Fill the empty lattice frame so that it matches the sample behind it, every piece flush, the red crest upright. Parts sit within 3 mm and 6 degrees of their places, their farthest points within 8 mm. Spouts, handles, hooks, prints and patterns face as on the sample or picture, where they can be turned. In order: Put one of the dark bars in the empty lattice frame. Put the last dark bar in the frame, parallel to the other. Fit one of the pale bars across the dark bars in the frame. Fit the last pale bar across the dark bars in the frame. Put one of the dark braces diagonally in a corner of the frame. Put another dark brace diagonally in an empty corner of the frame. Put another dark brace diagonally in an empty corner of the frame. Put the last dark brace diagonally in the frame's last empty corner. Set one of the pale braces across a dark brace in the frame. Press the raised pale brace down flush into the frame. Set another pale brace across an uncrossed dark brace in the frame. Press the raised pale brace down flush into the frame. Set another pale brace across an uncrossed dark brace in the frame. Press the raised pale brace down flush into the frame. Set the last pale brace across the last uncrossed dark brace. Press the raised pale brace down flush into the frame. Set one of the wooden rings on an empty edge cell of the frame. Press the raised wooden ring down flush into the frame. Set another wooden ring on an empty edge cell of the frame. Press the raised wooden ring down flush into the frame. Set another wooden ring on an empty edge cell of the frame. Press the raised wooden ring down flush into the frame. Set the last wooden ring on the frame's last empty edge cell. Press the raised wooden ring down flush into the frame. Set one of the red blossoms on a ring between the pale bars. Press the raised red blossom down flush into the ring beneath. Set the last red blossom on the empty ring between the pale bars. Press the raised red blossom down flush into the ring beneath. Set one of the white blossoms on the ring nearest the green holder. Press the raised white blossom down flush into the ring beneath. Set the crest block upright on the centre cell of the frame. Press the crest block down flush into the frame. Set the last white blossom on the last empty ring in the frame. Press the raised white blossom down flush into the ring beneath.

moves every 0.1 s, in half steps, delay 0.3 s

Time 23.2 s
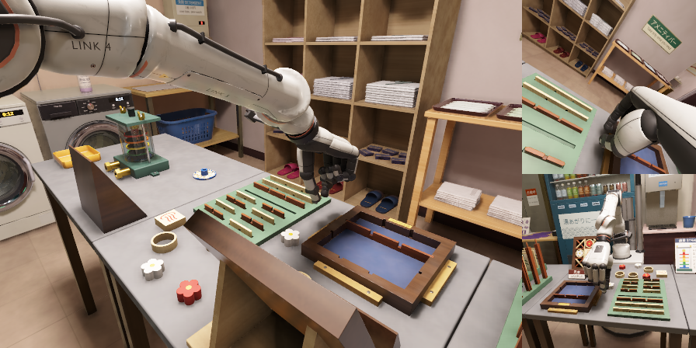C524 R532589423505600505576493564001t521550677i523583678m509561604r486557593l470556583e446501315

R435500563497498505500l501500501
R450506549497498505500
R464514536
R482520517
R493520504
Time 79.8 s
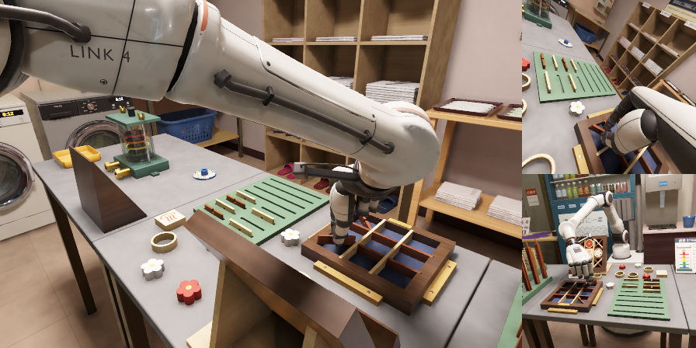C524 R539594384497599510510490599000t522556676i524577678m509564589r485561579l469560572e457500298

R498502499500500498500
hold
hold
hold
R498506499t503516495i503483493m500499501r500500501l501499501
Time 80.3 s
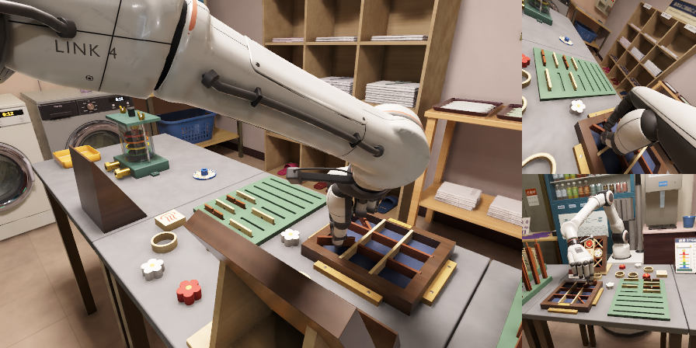C524 R539595384500599510510490599000t522556676i524577678m509564589r485561579l469560572e455499298

R498514499t504526490i505473488
R498520499t504529489i505471486
R500522498m500501499r500501499l500500499
R500520498
R500518498
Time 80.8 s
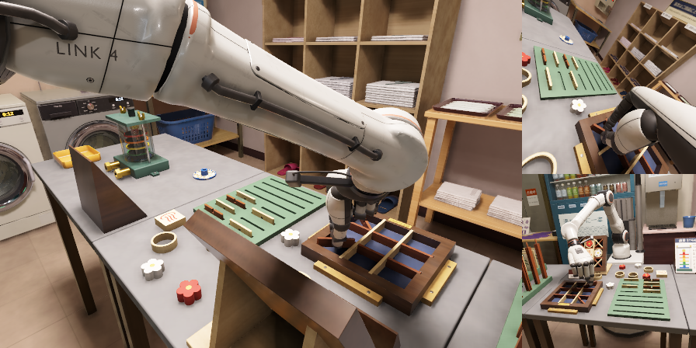C524 R539597384501599510510490599000t521557676i523577678m509563590r485561581l469559573e456499298

hold
R500510498
hold
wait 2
R500504498t504522492i504476490m500500499r500500499
R500500498t503515495i503483494
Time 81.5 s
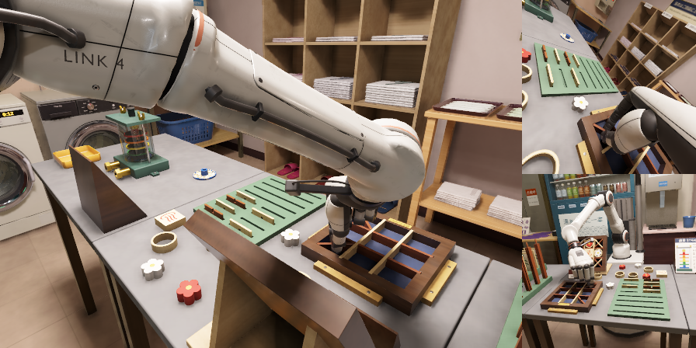C524 R539599384501599511510489599000t521557676i523577678m509564589r486561580l468559572e457500299

R500498498t501505498i501494498m500499500r500501500
Rt500499500i500500499m500500501r500500501
R500496500t500499500i500501500
R500494500t500499500i500501500
R500484498t501498500i500502500
R498474500t500497499i499503499
R489458507500504500500l500500501
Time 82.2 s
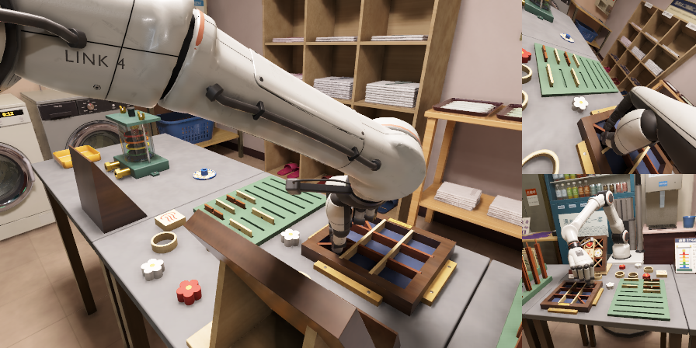C524 R539599384500599510510490599000t521554676i523579678m509564590r486561580l468559572e457500299

R476452518500508500500t500497500i500503500m500501504r500497504l500499502
R452462541498518500500t500498501i500502501m500498509r500498505l501497507
R430482560496526501500m500495509r500498510l501498505
R420494569496530501500m499498508r500499507l502497505
R420496569496530499500m499500507r500499507l502498504
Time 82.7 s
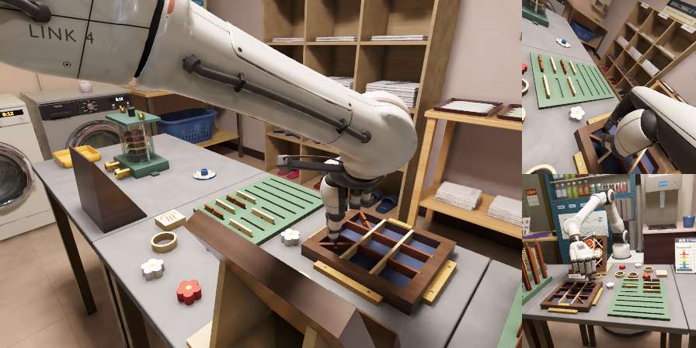C524 R536590387501599510515490598001t521551676i523582677m509565592r486559582l468558574e452498298

R425498564496528499500m500500503r500500503l501499504
R432498558498526500500m500500503r500500503
R437496555500524500500l500501502
R439498552498522500500l500501502
R443498551498522500500
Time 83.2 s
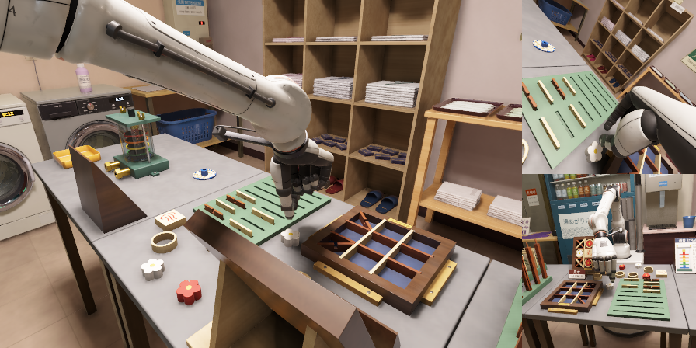C524 R514589406502600505543494590001t521550677i523583678m509561604r486558593l470555582e437492300

R443498551499524502500
R439498552499524502500
R439498552499524502500
R436498557498524500500
R435502555498524500500
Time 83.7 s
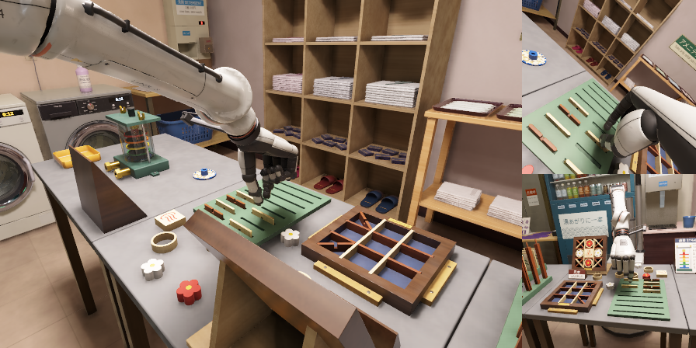C524 R500589419502600503560496580001t521550677i523583678m509561605r486558594l470556584e433493303

R449508543498520500500
R466514529500514502500
R484520512500508502500
R494520501
R500510498
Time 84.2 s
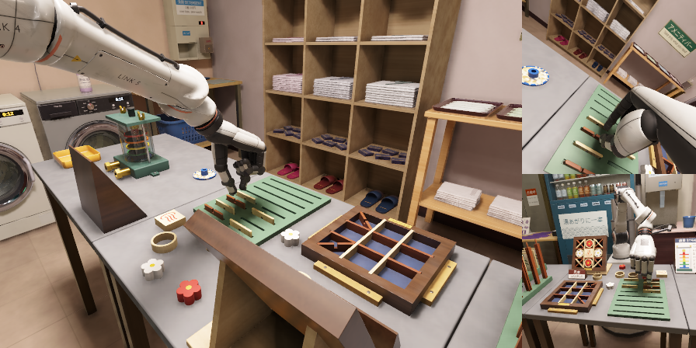C524 R484591434501600501576499565001t521550677i523583678m509561605r486558594l470556584e429496314

hold
hold
hold
hold
hold
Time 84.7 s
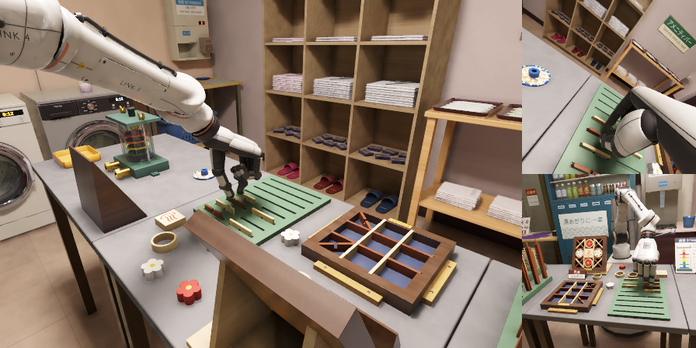C524 R483594434500600501576499564001t521550677i523583678m509561605r486558594l470556584e429497315

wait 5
R501504496
R501512496
R501516498
R500514498t500503500i500497500
R500512498t500505500i500495500
R500510498t500505500i500495500
R501506498t500505500i501495500
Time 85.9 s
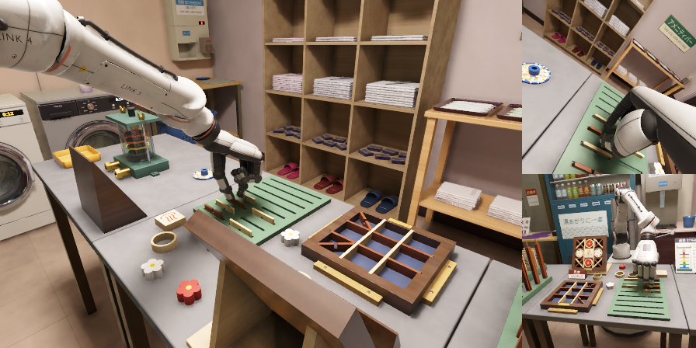C524 R483597434500600501576499564001t521550677i523583678m509561605r486558594l470556584e430497316

Rt500500499i500497500
R499500496t500504498i500496498m500500499r500500499
Rt501508497i501493497m500500496r500500496l501500497
Rt501511497i502491496m500500495l501501496
Rm500500495r500500496
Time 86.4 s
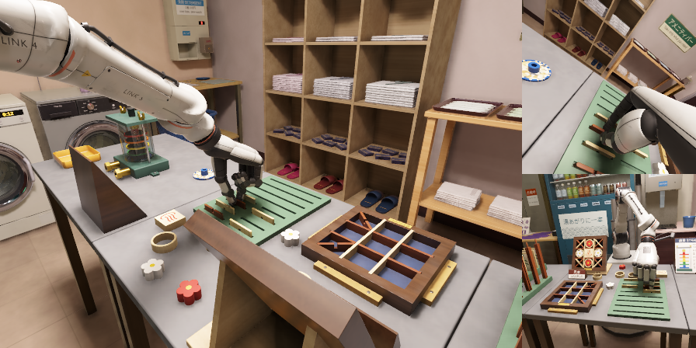C524 R483599434500600501576499565000t521554677i523578679m509561605r486558594l470556584e430497317

Rt501509498m500500495r500500496l501501496
Rm500500496r500500496
R500496498m500500496r500501496l500501497
R500488498t501508497m500500496r500501496l500501497
R501474498
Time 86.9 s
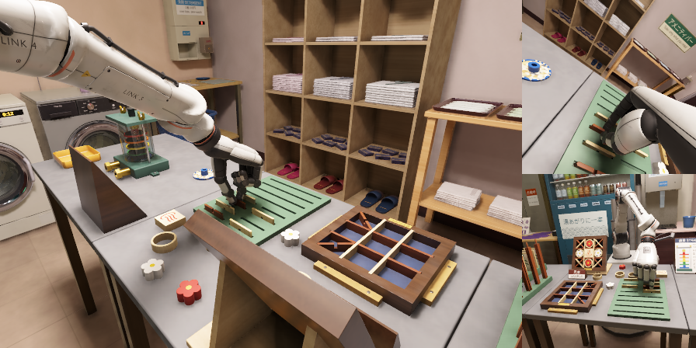C524 R483599434500600501576499564000t522556676i524578678m509562599r486558589l470557580e430497317

R503452495m500500496r499501496l500501497
R512436489502502500500
R536446464502510500500m500501497r499501497l500501497
R561468440502518500500
R577486427502522500500m500502498r500502498
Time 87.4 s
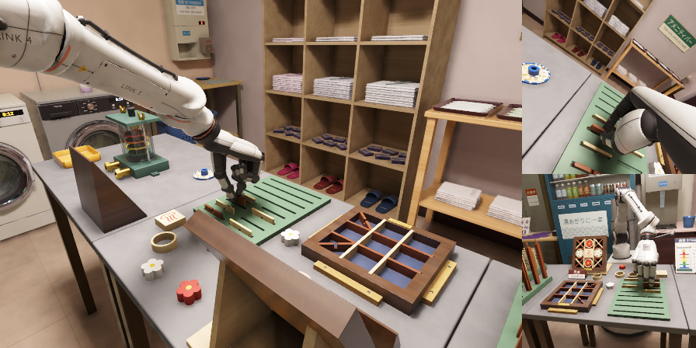C524 R484592434501600502577499564000t522556676i524577678m509562592r486559582l469558574e429496314

R579494427502522500500
R578498425500522500500
R578500425500524498500
R578498425501524498500
R578500425501522498500
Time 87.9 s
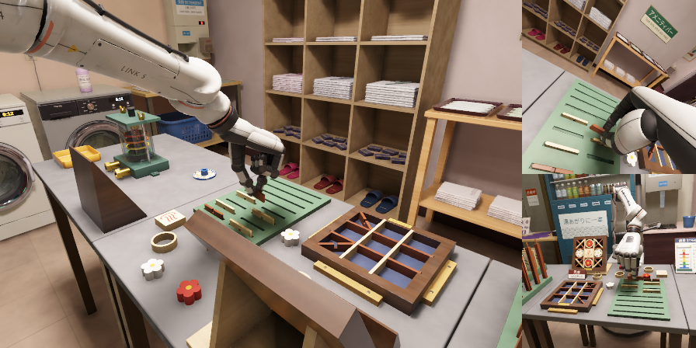C524 R499586420501600504585497552000t522556676i524577678m509564589r486560579l469559572e430493306

R578498425501522498500
R578498425500524498500
R578498425499524496500
R577500427501522496500
R576500426501522496500
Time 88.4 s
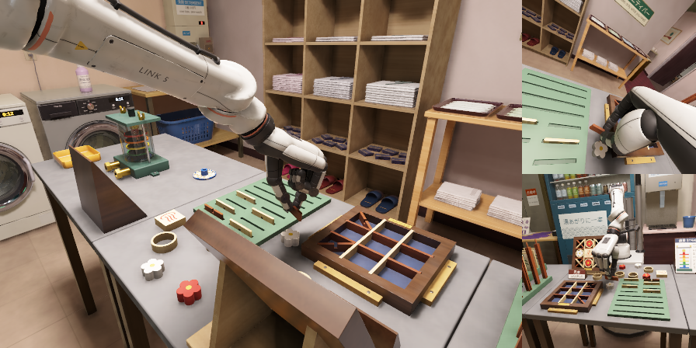C524 R522586398502600506595496531000t522556676i524577678m509564589r486561579l469559572e433492300

R576498426500524498500
R577498427500524498500
R575500428501522496500
R570500433501520496500
R563502439499520496500
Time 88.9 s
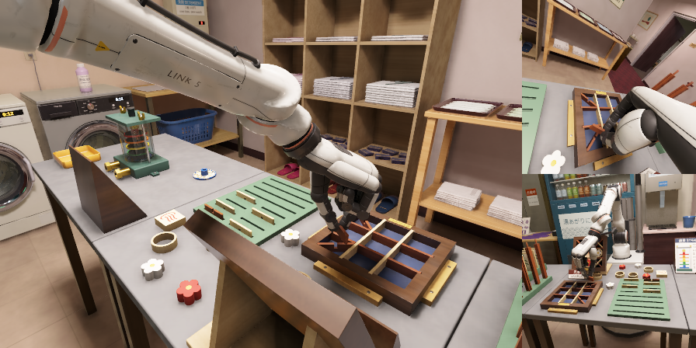C524 R542586380505600506599495512000t522556676i524577678m509564589r486561579l469559572e437492298

R547512456499514496500
R532520470499510496500
R515522484
R501522496
R498514500
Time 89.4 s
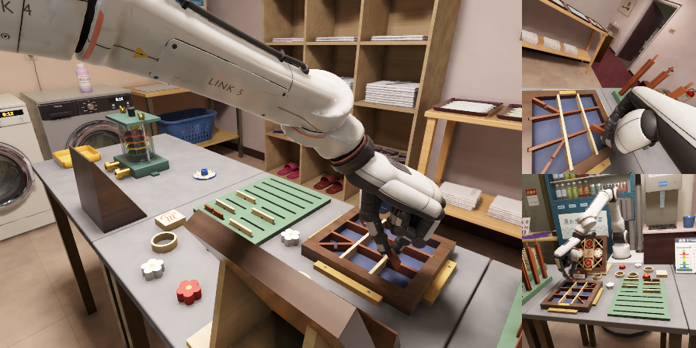C524 R560588363507600506600493494000t522556676i524577678m509564589r486561579l469559572e444494298

hold
hold
hold
hold
hold
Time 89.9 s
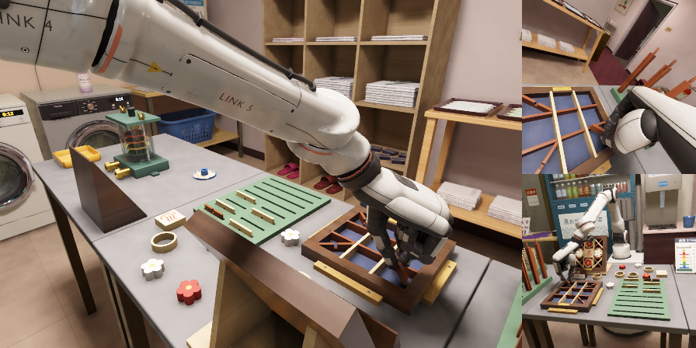C524 R561592362508600505599492492000t522556676i524577678m509564589r486561579l469559572e445495299

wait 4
R498498499
Rt502508497i501491497
hold
hold
R498502499500502500500
R497508497
R498508499500502500500
R498504499
